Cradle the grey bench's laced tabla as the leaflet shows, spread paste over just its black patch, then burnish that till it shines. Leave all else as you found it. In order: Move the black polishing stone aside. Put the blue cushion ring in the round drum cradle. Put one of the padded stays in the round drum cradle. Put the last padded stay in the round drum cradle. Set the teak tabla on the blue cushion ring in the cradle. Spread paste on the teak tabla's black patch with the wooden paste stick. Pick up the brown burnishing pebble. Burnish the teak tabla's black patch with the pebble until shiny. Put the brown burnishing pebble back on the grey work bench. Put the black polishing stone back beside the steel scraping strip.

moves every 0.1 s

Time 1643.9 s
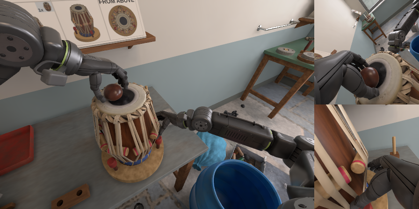C542 R494609336424557469462500592081t513489603i518589604m503590605r490590602l476588585e603586292 L470553323510599510430514430056t513495604i517427605m503427605r489427602l477425592e390547272 E486543

hold
hold
Lt500496500i500503500m500503500r500503500l500501500
Lt500494500i500505500m500505500r500505500l499503500
L500499498t500494500i500505500m500505500r500505500l499502499
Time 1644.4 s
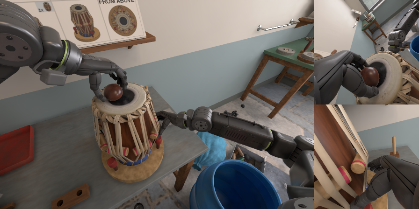C542 R494609336424557469462499592081t513489603i518589604m503590605r490590602l476588585e603586293 L470553323510599510430514430049t513492604i517430605m503430605r489430602l478430593e389547272 E486543

Lt500495500i500505500m500505500r500505500l499500499
Lt500500501i500505500m500505500r500505500
Li500505500m501500500r500505500l500502499
Lt501488499i500505500m500502500l500506500
Lt502473495i500509499m500505499
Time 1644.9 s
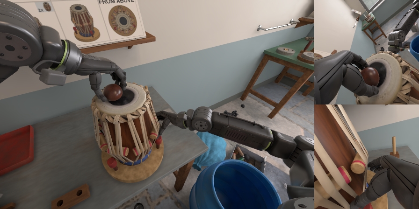C542 R494609336424557469462499592081t513489603i518589604m503590605r490590602l476588585e603586292 L470553322510599510430514430046t512491605i518434605m504432605r489436602l477432592e389547272 E486543

Lt503464490i500515497m500509498
Lt502467491i499517497
Lt502467490i499520496m501513497r500505499l500503500
Lt502468490
hold
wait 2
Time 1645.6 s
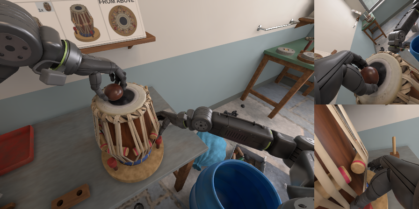C542 R494609336424557469462499592081t513489603i518589604m503590605r490590602l476588585e603586293 L470553322510599510430514430042t514487605i518433606m503431605r489437602l477438592e389547272 E486543

L500501499500501500500
L500502499
hold
L498502498
L490502490
L482502482
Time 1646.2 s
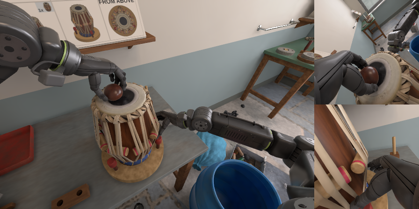C542 R494609336424557469462499592081t513489603i518589604m503590605r490590602l476588585e603586292 L469553322510599510430514430042t514487605i518433606m503431605r489437602l477438592e388547271 E486543

L485502485500500500500t500468490r501504500
L496502495
L511502510
L519502518
L511503511
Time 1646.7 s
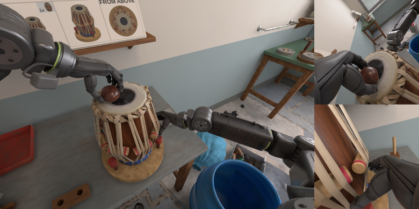C542 R494609336424557469462499592081t513489603i518589604m503590605r490590602l476588585e603586293 L469553322510599510429514431042t513488604i518434606m503432605r489438602l477438592e389547271 E486543

L496503496
L483502483
L479502479
L491502491
L508502507
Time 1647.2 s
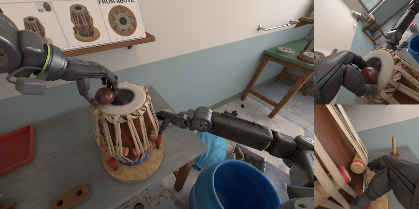C542 R494609336424557469462499592081t513489603i518589604m503590605r490590602l476588585e603586293 L465553318510599511430515431042t512488604i518434606m504432605r489437602l477438592e385548267 E486543

L518503517
L517503516
L502503501
L488503487
L484503484
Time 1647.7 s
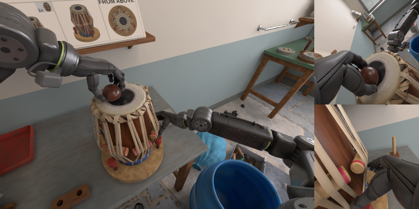C542 R494609336424557469462499592081t513489603i518589604m503590605r490590602l476588585e603586293 L469553322510599510430514430042t512488604i518434606m504432605r489437602l477438592e388548270 E486543

L489502490
L503502504
L515502514
L513503512t503466490i499518496m500512498r501505499
L503503502
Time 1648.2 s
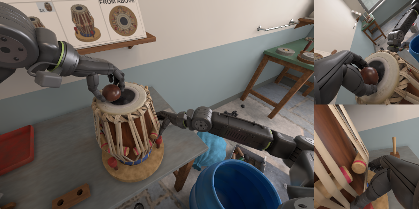C542 R494609336424557469462499592081t513489603i518589604m503590605r490590602l476588585e603586293 L469553322510599510430514430042t512488604i518435606m504432605r489437602l477438592e389548272 E486543

L488503488
L481503480
L488502488
L502502502
L516503516
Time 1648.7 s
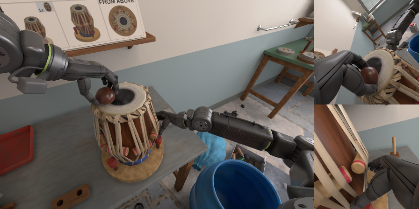C542 R494609336424557469462499592081t513489603i518589604m503590605r490590602l476588585e603586293 L465553318510599511430515430042t512488604i518434605m503432605r490437602l477438592e386549268 E486543

L521503520
L508503507
L492503491
L482503482
L483503482
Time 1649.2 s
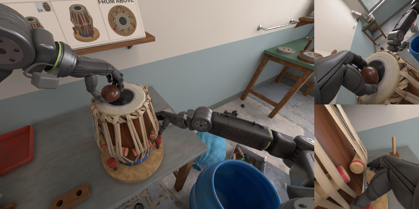C542 R494609336424557469462499592081t513489603i518589604m503590605r490590602l476588585e602586292 L467553320510599510430515430042t513488604i518434605m503432605r490437602l477438592e387549270 E486543

L496503496
L510502511
L514503514
L510503510
hold
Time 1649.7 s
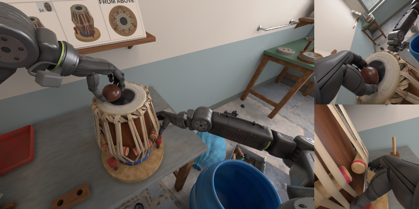C542 R494609336424557469462499592081t513489603i518589604m503590605r490590602l476588585e603586293 L469553322510599510430514430042t513488604i518434605m503432605r490438602l477438592e389549272 E486543

hold
hold
hold
L496503495
L486503485
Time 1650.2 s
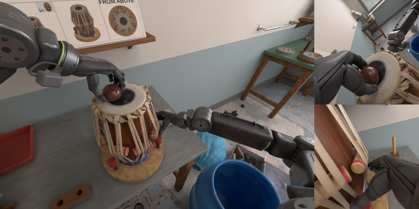C542 R494609336424557469462499592081t513489603i518589604m503590605r490590602l476588585e603586293 L468553322510599510430514430042t513488604i518434605m503432605r490438602l477438592e389549272 E486543

L486503485
L495503494
L509503509
L520503519
L516503515
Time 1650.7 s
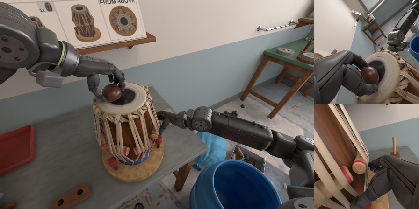C542 R494609336424557469462499592081t513489603i518589604m503590605r490590602l476588585e603586293 L470553323510599510430514431042t513488604i518434605m503432605r490438602l477438592e389549272 E486543

L500503499
L486503486
L480503480t500467490m501512497
L488503488
L504503504
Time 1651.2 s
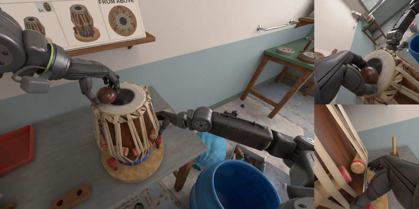C542 R494609336424557469462499592081t513489603i518589604m503590605r490590602l476588585e603586293 L466553319510599510430515431042t512487604i518434605m503432605r490437602l477438592e387550269 E486543

L514503514
L515503514
L504503503
L489503489
L484503485
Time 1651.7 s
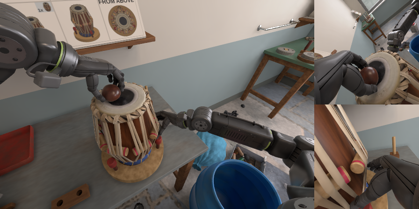C542 R494609336424557469462499592081t513489603i518589604m503590605r490590602l476588585e602586292 L468553321510599510430514430042t512488604i518434605m504432605r490437602l477438592e388549271 E486543

L490503490
L503503502
L516503515
L516503515
L505503504
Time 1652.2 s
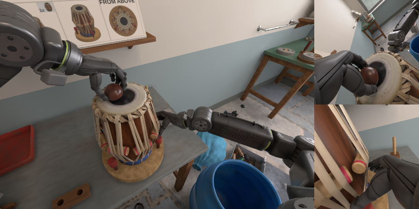C542 R494609336424557469462499592081t513489603i518589604m503590605r490590602l476588585e603586293 L470553323510599510429514430042t512488604i518435605m504432605r490437602l477438592e390549274 E486543

L490503490
L479503479
L483503483
L499503499t503467490r501504499
L513503514
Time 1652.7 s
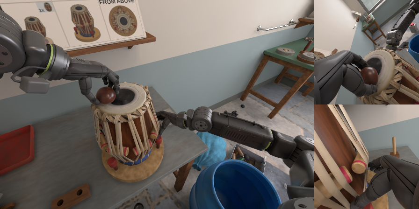C542 R494609336424557469462499592081t513489603i518589604m503590605r490590602l476588585e603586293 L467553320510599510430515431042t512488604i518435605m504432605r490437602l477438592e387550270 E486543

L519503519
L511503510
L495503494
L485503485
L485503485
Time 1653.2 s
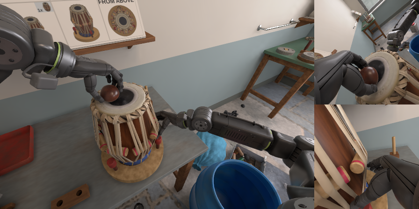C542 R494609336424557469462499592081t513489603i518589604m503590605r490590602l476588585e602586292 L467553320510599510430515430042t512487604i518434605m504432605r490437602l477438592e388550271 E486543

L495503495
L510503510
L515503515
L510503509
L497503496
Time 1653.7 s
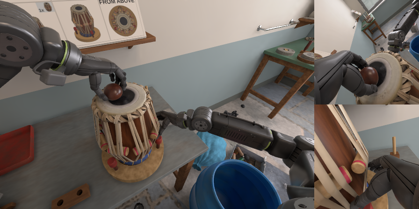C542 R494609336424557469462499592081t513489603i518589604m503590605r490590602l476588585e603586293 L470553323510599510430514430042t512488604i518434605m504432605r490437602l477438592e390550273 E486543

L483503483
L483503483
L494503494
L510503509
L520503520
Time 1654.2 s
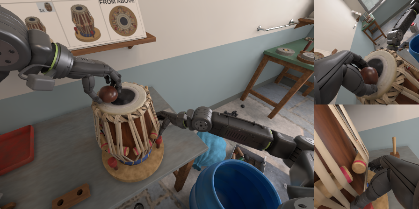C542 R494609336424557469462499592081t513489603i518589604m503590605r490590602l476588585e603586293 L468553321510599510430515431042t512488604i518434605m504432605r490437602l477438592e388551271 E486543

L516503515
L500503499
L486503485
L480503480
L488503488
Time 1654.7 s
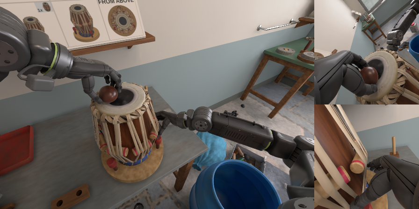C542 R494609336424557469462499592081t513489603i518589604m503590605r490590602l476588585e603586292 L467553320510599510430515430042t512487604i518434605m504432605r490437602l477438592e387551270 E486543

L504503504
L514503514t503467490i499519496r500504500
L515503514
L504503503
L489503489
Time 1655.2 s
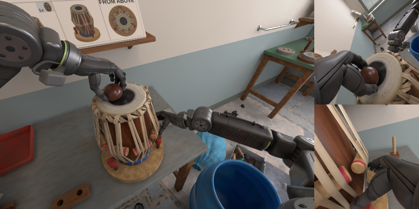C542 R494609336424557469462499592081t513489603i518589604m503590605r490590602l476588585e603586293 L469553322510599510430514430042t513487604i518434605m504432605r489437602l477438592e390550273 E486543

L484503484
L490503490
L503503502
L516503515
L516503515
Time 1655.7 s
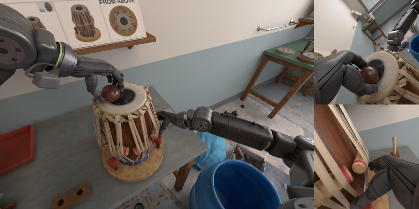C542 R494609336424557469462499592081t513489603i518589604m503590605r490590602l476588585e603586293 L469553322510599510430514431042t514488604i518434605m504432605r489437602l477438592e390551273 E486543

L505503504
L490503489
L479503479
L483503483
L499503499
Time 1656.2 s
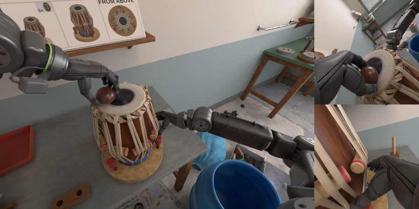C542 R494609336424557469462499592081t513489603i518589604m503590605r490590602l476588585e603586293 L465553319510599511430515430042t514487604i518434605m503432605r489437602l477438592e387552269 E486543

L513503514
L519503519
L513503512t500467490m501512498r501504499
L499503498
L491503490
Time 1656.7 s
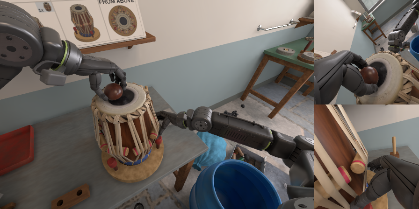C542 R494609336424557469462499592081t513489603i518589604m503590605r490590602l476588585e603586293 L469553322510599510430514430042t513487604i518434605m504431605r489437602l477438592e390551274 E486543

L491503490
hold
hold
hold
hold
L493503494
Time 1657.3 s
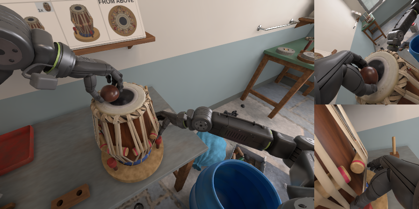C542 R494609336424557469462499592081t513489603i518589604m503590605r490590602l476588585e603586293 L468553321510599510430515431042t512487604i518434605m504431605r489437602l477438592e389551272 E486543

L484503485499499501500
L486503487
L500503501
L513503514
L519503519
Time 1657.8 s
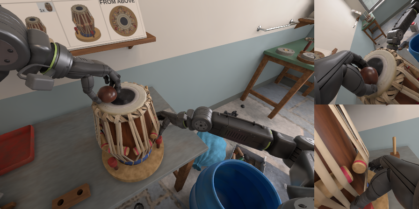C542 R494609336424557469462499592081t513489603i518589604m503590605r490590602l476588585e603586293 L467553321510599510430514430042t512488604i518434605m504432605r489437602l477438592e388552271 E486543

L511503511
L495503494
L485503485
L485503484
L495503495
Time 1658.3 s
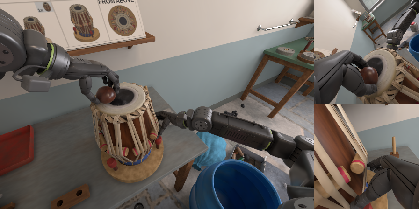C542 R494609336424557469462499592081t513489603i518589604m503590605r490590602l476588585e603586293 L465553319510599510430514430042t512487604i518434605m504432605r489437602l477438592e387552270 E486543

L509503509
L515503514
L510503509
L497503497
L484503484
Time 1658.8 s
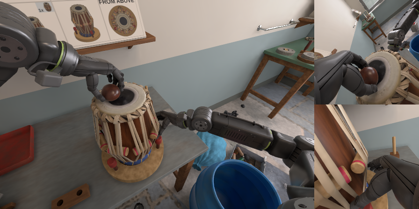C542 R494609336424557469462499592081t513489603i518589604m503590605r490590602l476588585e603586293 L468553322510599510430514430042t512488604i518434605m504432605r489437602l477438592e390551273 E486543

L484503484
L494503494t503467490
L508503508
L520503519
L516503516
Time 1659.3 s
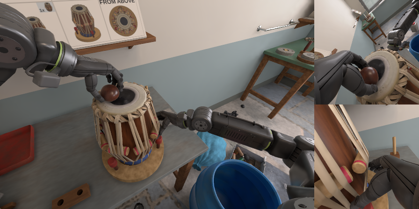C542 R494609336424557469462499592081t513489603i518589604m503590605r490590602l476588585e603586293 L469553323510599509430514430042t513488604i518435605m504432605r490437602l477438592e390552273 E486543

L501503500
L486503485
L479503479
L487503487
L504503504
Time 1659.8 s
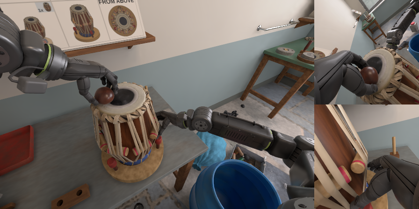C542 R494609336424557469462499592081t513489603i518589604m503590605r490590602l476588585e603586293 L465553319510599510430514430042t513488604i518434605m504432605r489437602l477438592e387552270 E486543

L514503514
L515503515
L504503504
L490503489
L485503484
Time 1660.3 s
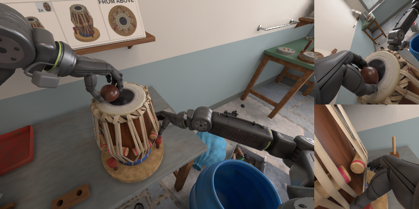C542 R494609336424557469462499592081t513489603i518589604m503590605r490590602l476588585e603586293 L467553321510599510430514430042t513488604i518434605m504432605r489437602l477438592e389552273 E486543

L490503489
L502503501
L515503515
L515503515
L505503505
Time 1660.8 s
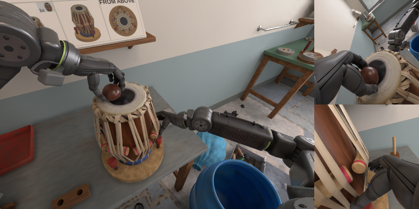C542 R494609336424557469462499592081t513489603i518589604m503590605r490590602l476588585e603586293 L469553323510599509430513430042t513488604i518435605m504432605r490438602l477438592e391552274 E486543

L490503490
L479503479
L483503483
L499503498
L513503513
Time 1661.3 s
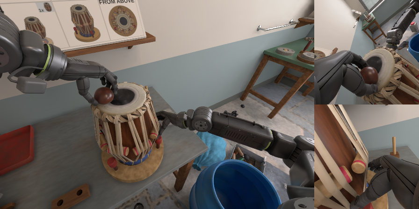C542 R494609336424557469462499592081t513489603i518589604m503590605r490590602l476588585e603586293 L465553319510599510430514430042t513488604i518435605m504432605r490438602l477438592e387553270 E486543

L520503519
L512503511
L496503495
L485503485
L485503484
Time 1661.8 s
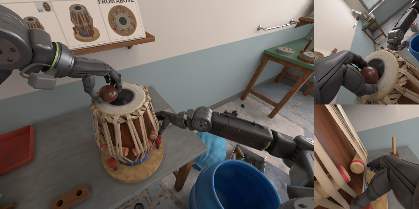C542 R494609336424557469462499592081t513489603i518589604m503590605r490590602l476588585e602586292 L467553321510599510430514430042t513488604i518434605m504432605r489437602l477438592e389553272 E486543

L495503494
L509503509
L514503515t500467490r501504500
L510503510
L497503497
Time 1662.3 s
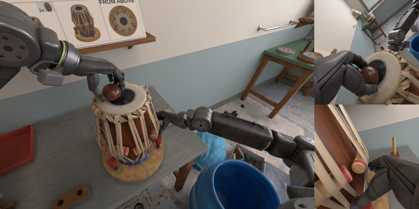C542 R494609336424557469462499592081t513489603i518589604m503590605r490590602l476588585e603586293 L469553323510599509430513430042t513488604i518435605m504432605r490437602l477438592e391552274 E486543

L484503484
L483503483
L494503494
L509503509
L520503520
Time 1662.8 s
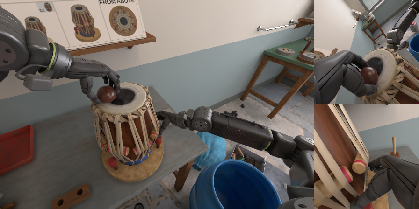C542 R494609336424557469462499592081t513489603i518589604m503590605r490590602l476588585e603586293 L467553321510599510430514430042t512488604i518435605m504432605r490437602l477438592e389553272 E486543

L516503516
L500503499
L486503485
L480503479t503467490m500512498r501506499
L488503488
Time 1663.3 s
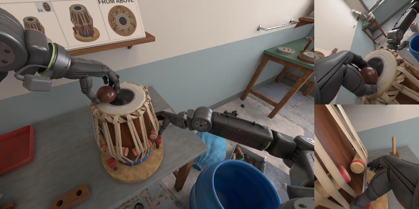C542 R494609336424557469462499592081t513489603i518589604m503590605r490590602l476588585e603586293 L465553319510599510430514430042t512488604i518435605m504432605r490437602l477438592e388553271 E486543

L504503504
L513503514
L513503513
hold
hold
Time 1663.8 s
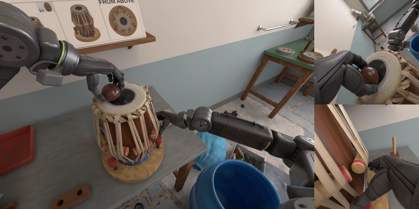C542 R494609336424557469462499592081t513489603i518589604m503590605r490590602l476588585e603586293 L468553323510599509430513430042t513488604i518435605m504432606r490438602l477438592e391553274 E486543

hold
L499503498
L491503490
L484503483
L491503490
L504503503
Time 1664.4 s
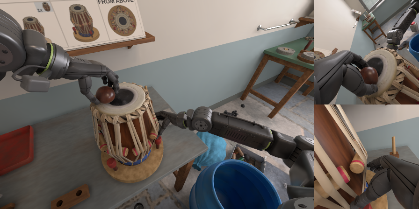C542 R494609336424557469462499592081t513489603i518589604m503590605r490590602l476588585e603586293 L465553319510599510430514430042t513488604i518435605m504432606r490437602l477438592e388554270 E486543

L516503516
L520503519
L507503506
L491503490
L482503482
